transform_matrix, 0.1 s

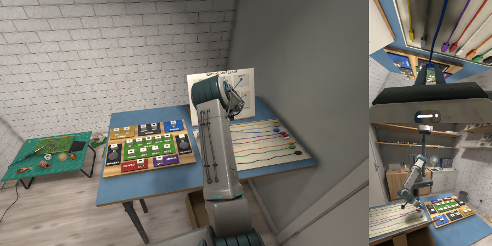R 601 -142 886, 10 63 -77, -96 -13 -23, 20. Base. Head -16 43. Camera 4 127 1548, 70 -20 -68, -28 -96 0
matrix: 0.248 -0.964 0.101 0.601 -0.766 -0.131 0.629 -0.142 -0.593 -0.233 -0.771 0.886; gripper: 0.020
base: 0.000 0.000 0.000
head: -0.281 0.747

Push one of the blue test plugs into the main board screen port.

matrix: 0.375 -0.921 0.107 0.603 -0.795 -0.260 0.547 -0.123 -0.476 -0.290 -0.830 0.899; gripper: 0.000
